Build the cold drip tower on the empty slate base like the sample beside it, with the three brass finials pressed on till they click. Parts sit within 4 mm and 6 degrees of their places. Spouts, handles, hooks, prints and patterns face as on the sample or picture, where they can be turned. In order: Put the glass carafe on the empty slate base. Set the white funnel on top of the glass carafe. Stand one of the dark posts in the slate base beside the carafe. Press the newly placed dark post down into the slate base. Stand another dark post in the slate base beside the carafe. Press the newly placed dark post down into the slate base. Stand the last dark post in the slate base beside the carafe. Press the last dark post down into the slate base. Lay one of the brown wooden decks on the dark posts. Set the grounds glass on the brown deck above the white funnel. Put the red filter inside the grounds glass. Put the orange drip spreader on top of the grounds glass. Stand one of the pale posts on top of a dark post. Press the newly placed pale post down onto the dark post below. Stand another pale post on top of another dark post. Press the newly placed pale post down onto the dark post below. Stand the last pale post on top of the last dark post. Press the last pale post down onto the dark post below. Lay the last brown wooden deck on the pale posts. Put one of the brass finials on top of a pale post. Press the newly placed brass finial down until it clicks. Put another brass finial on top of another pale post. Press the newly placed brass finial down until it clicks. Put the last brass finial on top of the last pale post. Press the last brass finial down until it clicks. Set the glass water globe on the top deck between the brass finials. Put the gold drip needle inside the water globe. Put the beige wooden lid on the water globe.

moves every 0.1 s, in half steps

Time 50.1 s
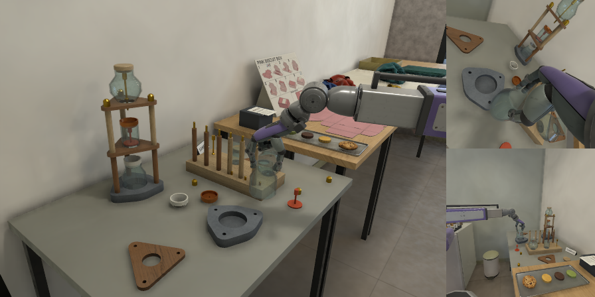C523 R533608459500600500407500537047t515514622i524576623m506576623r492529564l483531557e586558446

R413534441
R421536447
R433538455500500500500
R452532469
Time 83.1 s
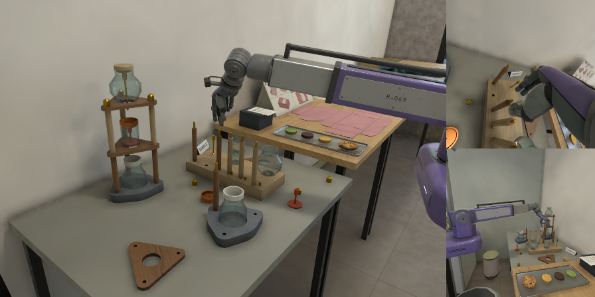C523 R504595517500600499469501595027t515527622i523569623m506568623r491531579l482532571e540547484

hold
hold
hold
hold
R501508501501500499500
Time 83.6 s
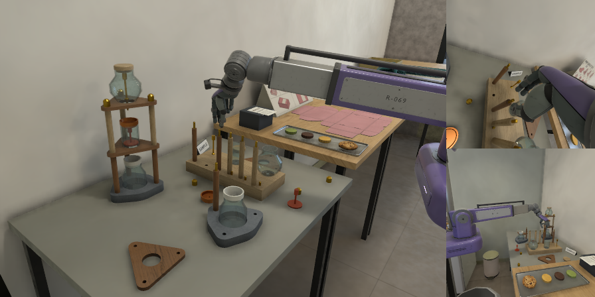C523 R504596517500600500469500595027t515527622i523569623m506568623r491531579l482532571e540548483

R503520503
R501530501
R501536501
R501538501
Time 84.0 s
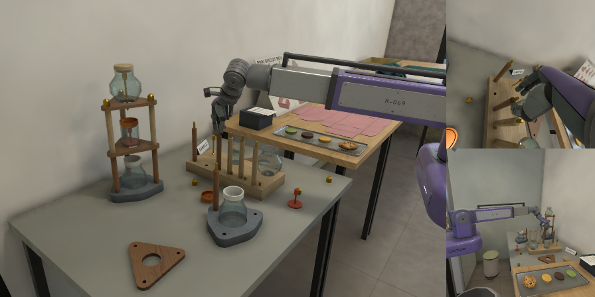C523 R504602517500600500469500595027t515527622i523569623m506568623r491531579l482532571e540553483

R503538500
R503532500
R503526500
R501514501
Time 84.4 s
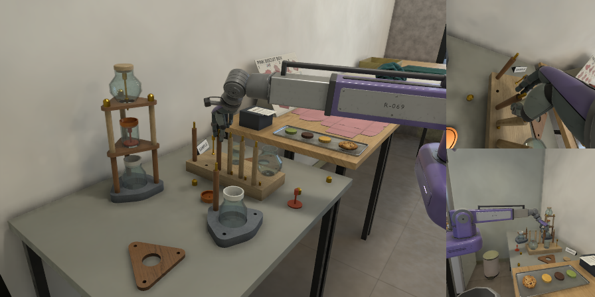C523 R504609517500600500469500595027t515527622i523569623m506568623r491531579l482532571e540558483

hold
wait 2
Rt500504500i500498500m500496500
Rt500505500i500494500m500495500
Rt500505500i500491500m500495500
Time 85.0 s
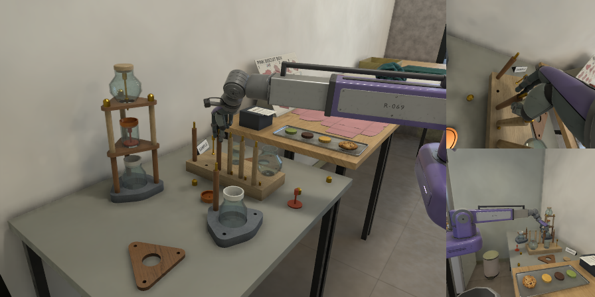C523 R504609517500600500469500595021t515530622i523566623m506565623r491531579l482532571e540559483

Rt500505500i500495500m500495500
Rt500505500i500496499m500495500
Rt500503499i500499500m500498499
Rt500509496i499497499m500496497r500499497l501499498
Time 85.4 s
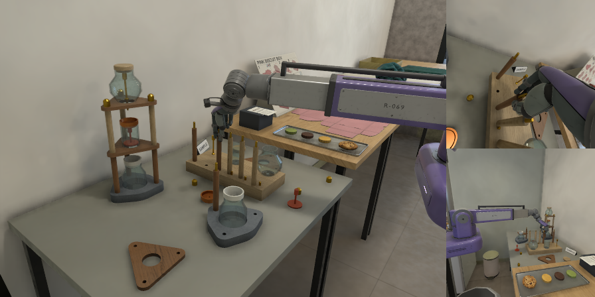C523 R504609517500600500469500595012t516534622i524560622m506561623r491531579l482532571e540559483

Rt501515494i499494499m499493497r500499496l501499496
Rt501515493i499493498m499491496r500499496l502499496
Rt501514494i499492498r500499496l502499496
R503492500t501514495i499492498r500499496l502500496
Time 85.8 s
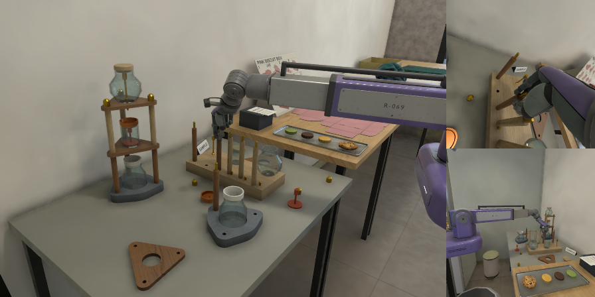C523 R504609517500600500469500595009t516536621i523560622m506560622r492530575l483531566e540559483

R503480500r500499496l501499496
R501468496r500499496l501499496
R498458490500496500500t500511496i499496499m500494498r500499496l500499496
R493454475500492500500t500510496i499497499m500495498r500499496
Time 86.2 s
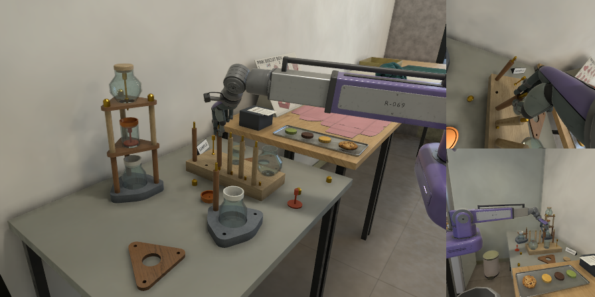C523 R504604516500600500468500595009t515535621i524559622m506560622r492529570l484530560e540555482

R490454455500486500500t500509497r500499496
R483460433500482500500t501508497m500495498r500500496l500501499
R474464413500478500500
R469470401500478500500r500500497l500501499
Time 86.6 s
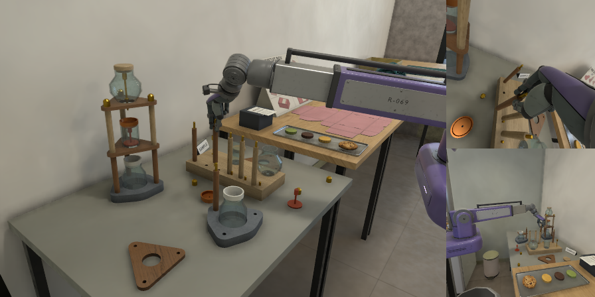C523 R500596504500600501457499590010t515535621i523559622m506560622r492528566l483530558e539548473

R468478397499480501500
R469482395499482501500r500500497
R469486395497482500500t501510496
R474488392497482500500t500509497r500501498
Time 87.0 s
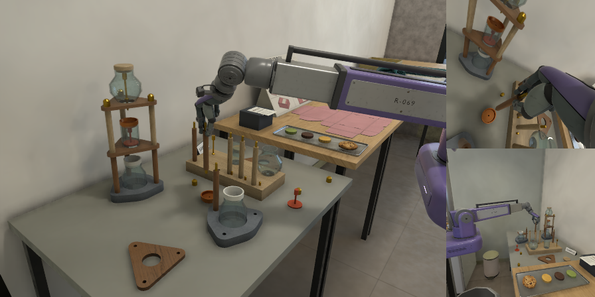C523 R493592482500600501445499584010t515535621i523559622m506560622r492528564l483531557e536545457

R480490392497480500500t500510497
R490492390500480500500t500509497
R503492391500478500500
R520492393499476501500t501510496i499496499
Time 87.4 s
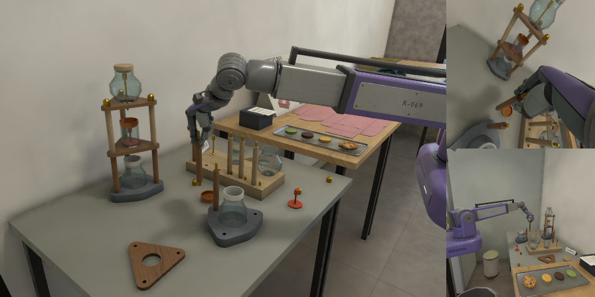C523 R490591460500600501434500575010t515535621i523559622m506560622r492529564l483531557e536544441

R537494398497476500500t501512496i499495499m500494498
R553502404497474500500t501513495i499494498m500493497
R566512414497474500500
R569522428499474501500
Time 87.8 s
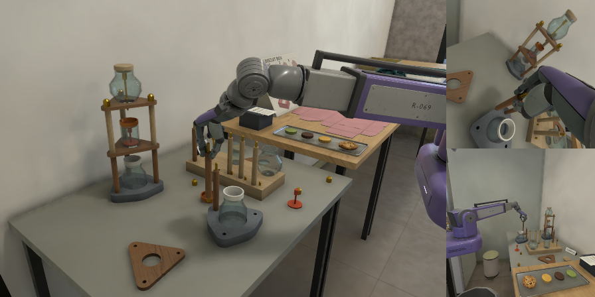C523 R499591440500600500422500563009t515535621i523559622m506560622r492529564l483531557e548545428

R563530447500478500500t501516494i499492498m500491497
R547532467499484499500m500491496
R528530485
R513520495m499491496
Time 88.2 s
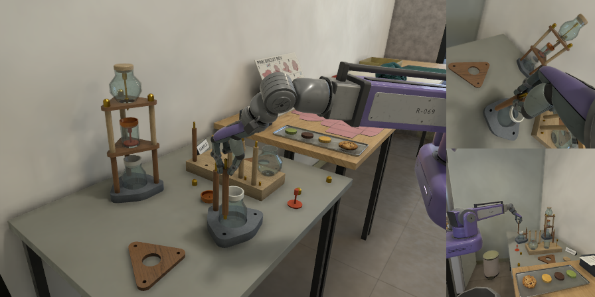C523 R508598432500600500415500553009t515536621i524558622m507560623r492529564l483531557e559550424

R503508500500498500500t501513495i498495498m499493497
Rt501511496i499496499m499494498
Rt501510497
Rt502515494i499493498m500492496
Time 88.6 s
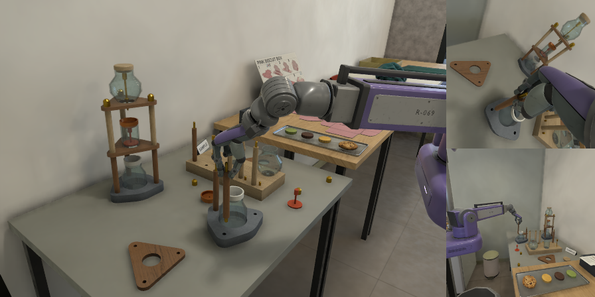C523 R508599432500600500415500553009t515536621i524559622m506560623r492529564l483531557e559551424

Ri498492498m500491496
Rt501513495i498494498m500493497
Rt501512495
Rt501511496i499495499
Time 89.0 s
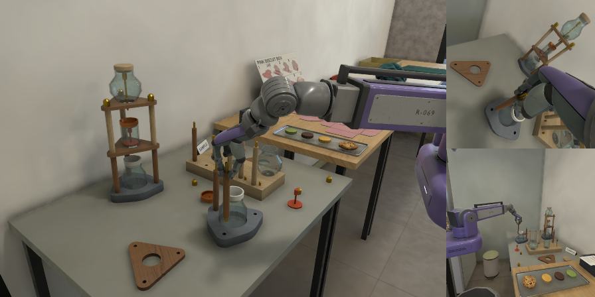C523 R508599432500600500415500553009t515535621i523559622m506560623r492529564l483531557e559551424

R503500503t500507498i500497500m500496499
R501508501
R500516500
R497528500
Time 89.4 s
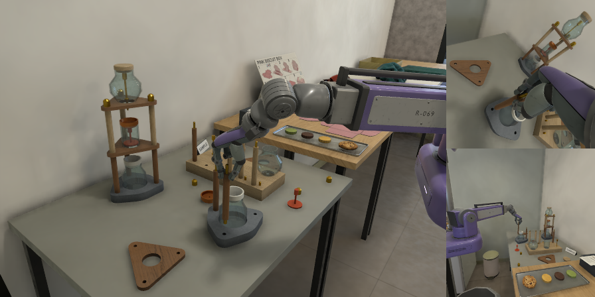C523 R508601432500600500415500553010t515535622i524559622m506560623r492529564l483531557e559552424

R497536500t500506498i499498499m500496498
R497534500m500497498l501500501
R500524500t500505498r499501500l501500502
R500516500t500506498m500497499
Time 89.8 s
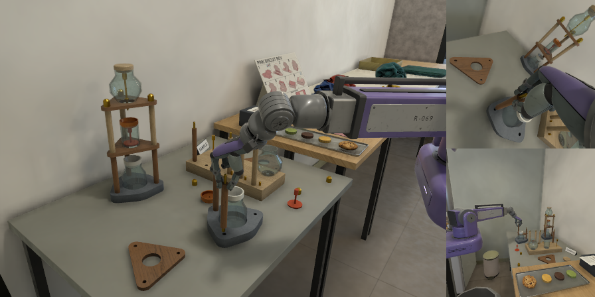C523 R507607432500600500415500553010t515534622i523559622m506560622r492529564l483531557e558558424

R501512501t501507498m500496499
R501510501t501509497i500497499r500500498
R501510501t501510497i500496499m500495498l501500500
R501510501t501511496i499495499
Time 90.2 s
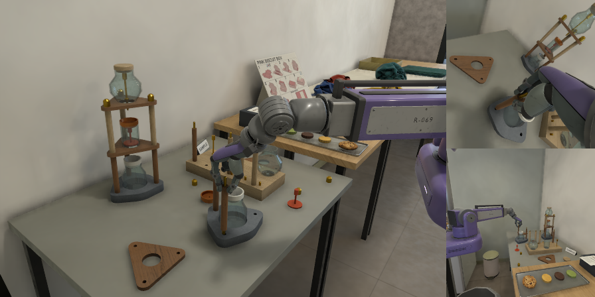C523 R508609431500600500415500553010t515535621i524559622m506560623r492529565l483531557e558559424

Rt502515494i498493498m500492496
Rt502516494i498492498
Rt501515494
hold
Ri499493498m499493498
Rt502514495i499494498
R500502503
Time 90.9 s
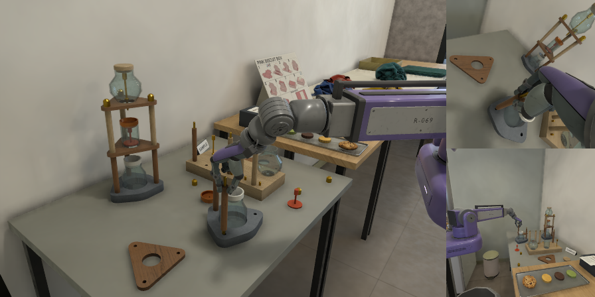C523 R508610431500600500415500553009t515535621i523558622m506559622r492529565l483531557e558560424

R500498503t502513495
R501494501t501512496i499495499m500494498
R501490501
R501490501t501509497i499496499m500496498
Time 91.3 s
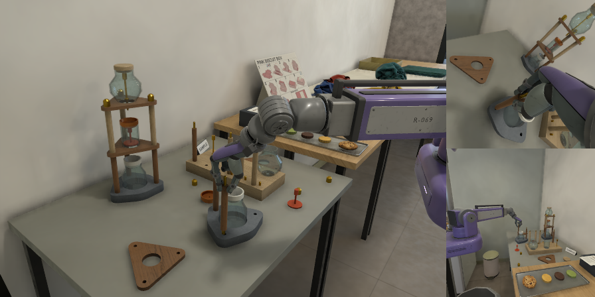C523 R507609431500600500415500553009t515535621i523558622m506560623r492529565l483531557e558559424

Rt501507498i499498499m500497498
Rt501506498
Rm500497499
Rt501508497i500497499
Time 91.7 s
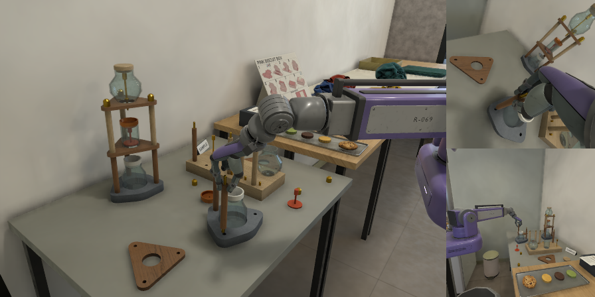C523 R507608431500600500415500553010t515535622i523559622m506560622r492529565l483531557e558559424

Rt501509497i500496499m500496499
Rm500495498
Rt501510497i499494499m500494498
hold
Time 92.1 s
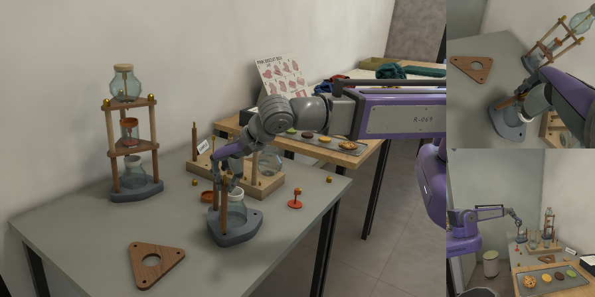C523 R507608431500600500415500553009t515535621i524559622m506560623r492529565l483531557e558559424

hold
R503500503
R504502504t501508497i499496499m500496498
R503504506t500507498i499497499
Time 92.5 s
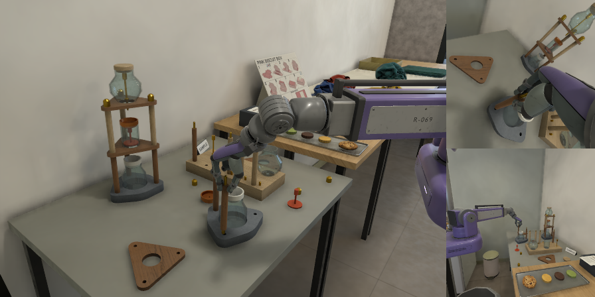C523 R508609432500600500415500553010t515535622i524559622m506560623r492529565l483531557e558559424

R502508504t500506498m500497499
R501510501
R501510501
R501510501t501508498
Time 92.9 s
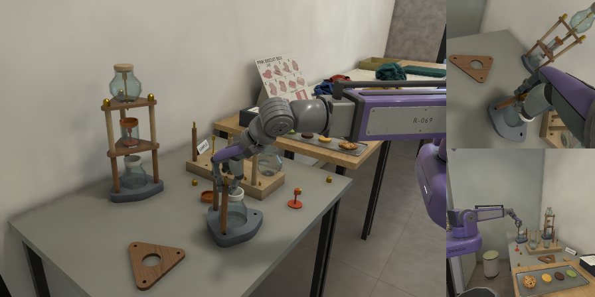C523 R508610432500600500415500553010t515534622i523558622m506560623r492529565l483531557e558560424

Rt501510497i499496499m500496498
Rt501511497m500495498
Ri499495499
Rt501511496
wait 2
R503500503t501509497
R503496503
R501492501
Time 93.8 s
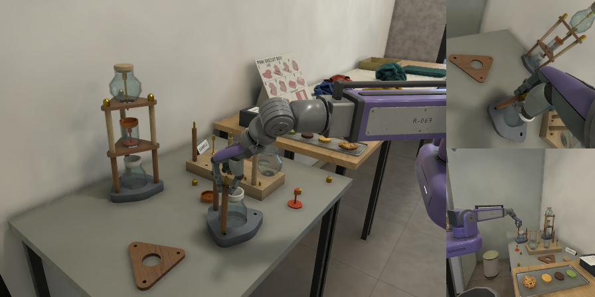C523 R508610432500600500415500553010t515535622i523558622m506560623r492529565l483531557e558560424

R501490501t501508497i499496499m500496498
R501490501t501506498i499497499m500497499
hold
Rt501507498
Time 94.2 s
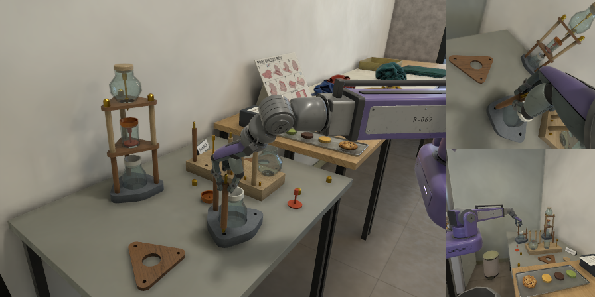C523 R508609432500600500415500553010t515534622i523558622m506560623r492529565l483531557e558559424

Rt501508498
hold
hold
R504500501
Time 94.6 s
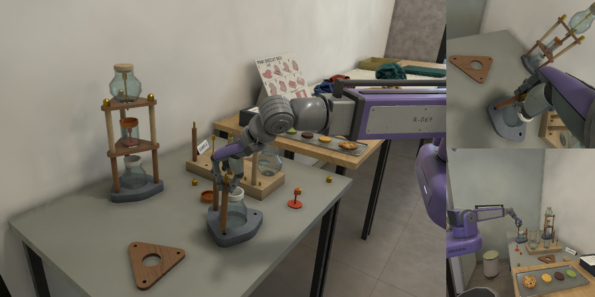C523 R508609432500600500415500553010t515534622i523559622m506560623r492529565l483531557e558559424

R506502500
R506506500t501506498i500498500l500500501
R503510500l500500502
R501510501r499500499
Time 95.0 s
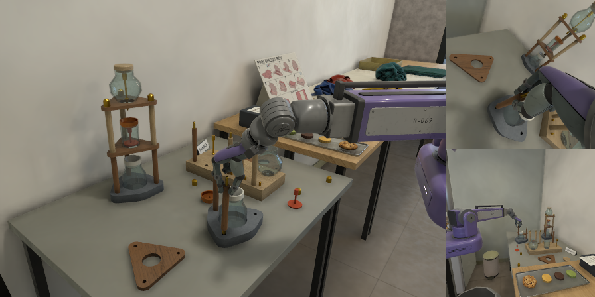C523 R508610432500600500415500553010t515535622i523559622m506560623r492529565l483531558e559560424

R501510501m500497499r499500500l501500502
R501510501t501507498i499497499
Rt501509497i499496499m500496499r500500499l501500501
Rt501510496i499495498m500495498r500500498l501500500
Rt502515494i499492498m500493497
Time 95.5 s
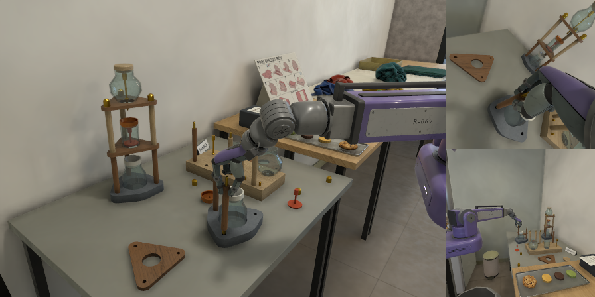C523 R508611432500600500415500553009t515535622i523559622m506560623r492529565l483531558e559561424

Rt502516494m500492497l501500499
Rt502517494i498491498m500492497r500500498
Rt502516494
R501502501t501513496i499494499m500494498
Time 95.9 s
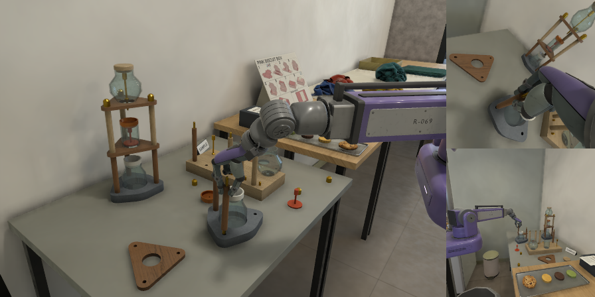C523 R508611432500600500415500553009t515535622i523558622m506559622r492529564l483531557e559561424

R501498501t501511496i499496499m500496498
R501494501t501510496
R504492501t501509497i499497499m500497498
R506492500t501505499i500499500m500498500
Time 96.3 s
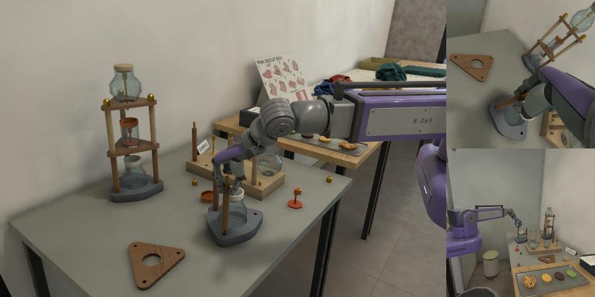C523 R509610432500600500415500553010t515534622i523558622m507560622r492529564l483531557e559560424

Rt501506498i500498499m500498499l501500502
Rt501507498m500497499
hold
Rt501510497i499494499m499494498
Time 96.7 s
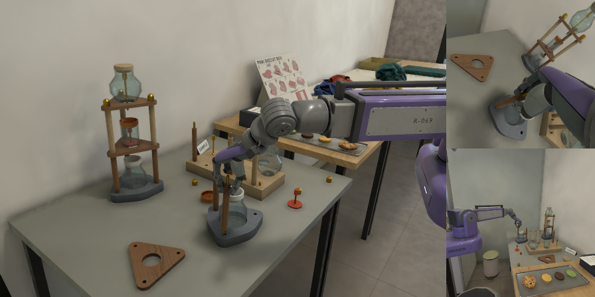C523 R509610431500600500415500553010t516535622i524559622m507560623r492529564l483530557e559560424

Rt501512496l501500500
Ri498493498
Rt501510496i498494498
Rt500508497i499495499m500495498
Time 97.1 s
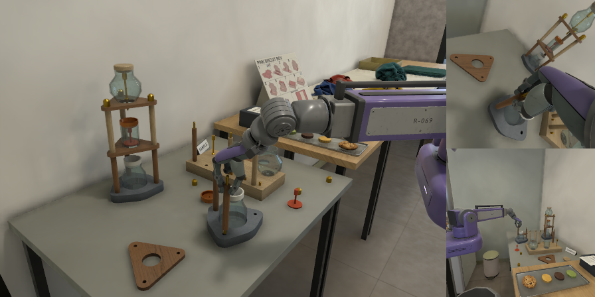C523 R509610431500600500415500553009t516535622i523559622m506560623r492529564l483530557e559560424

Rt500509497
R500500503t501510496i499494498
R499500504t501510497
Rt501508497i499496499
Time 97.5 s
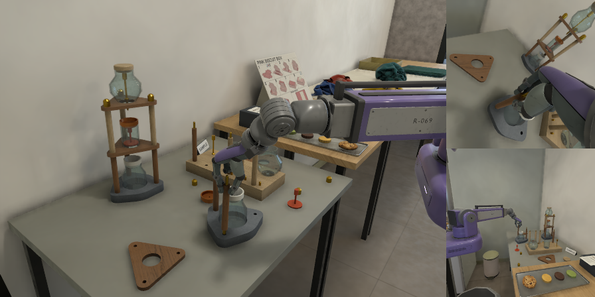C523 R509610432500600500415500553009t515535622i524559622m506560623r492529564l483530557e559560424

Rt501510497i499495499
Rt501511496i499494498m500494497
hold
R501500501t500509497i499495499m500495498
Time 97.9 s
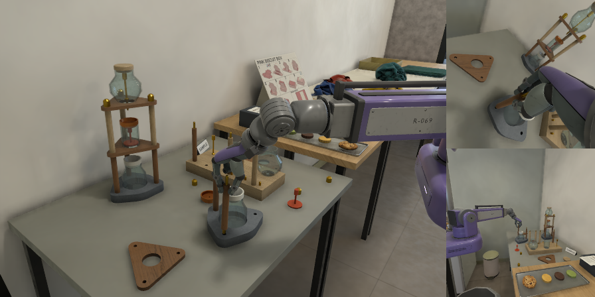C523 R509610432500600500415500553009t515535622i524559622m506560622r492529564l483530557e559560424

Rt500510497i499494499
Rt501511496m500494498
Rm500494498
Rt501508497i499496499m500496498
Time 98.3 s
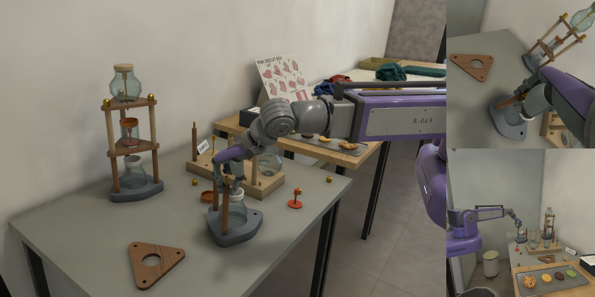C523 R508610432500600500415500553009t515535622i524558622m506560623r492529564l483530557e559560424

R501500501t501506498i499498499m500497498
R501504501t500504499i499499500m500498499l501501501
R501506501r499501500l501501503
R501508501t500505498r499501501
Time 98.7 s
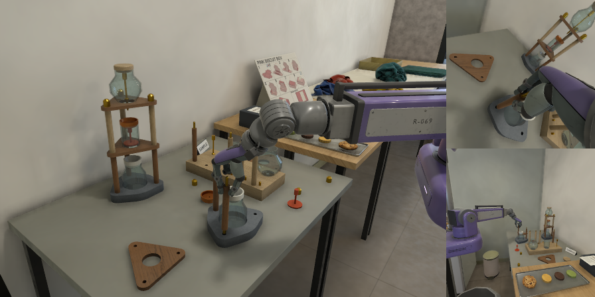C523 R508611432500600500415500553010t515534622i523559622m506560622r492529565l483531558e559561424

R501508501t501507498i499497499m500497499
Rt501509497i499496499m500496499r500500498l501500500
R501504501t501512496i499494499m500494498
Rt502516494i499492498m500492497
